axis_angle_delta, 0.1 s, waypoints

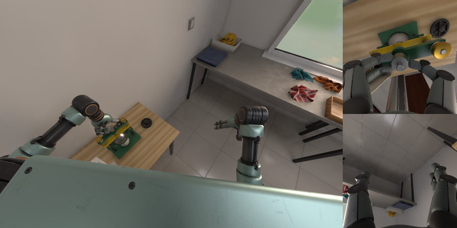R 436 -283 264, 27 -11 -96, 1 99 -12, 126, tips 0 -75 146, 12 74 147, -12 74 147. L 351 384 236, 0 0 -100, 62 -78 0, 27, tips 0 24 129, 12 -20 131, -12 -19 130. Base. Camera 120 10 842, 53 6 -85, 12 -99 0

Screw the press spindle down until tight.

right position: 0.0 0.0 0.1; thumb: 0.0 0.0 0.0; index: 0.0 0.0 0.0; middle: 0.0 0.0 0.0
left position: 0.1 0.0 0.0; rotation: 0.00 0.00 -1.00 32.2; gripper: 1.0; thumb: 0.0 -0.5 -0.2; index: 0.0 0.4 -0.2; middle: 0.0 0.3 -0.2
base: 0.1 0.0 0.0
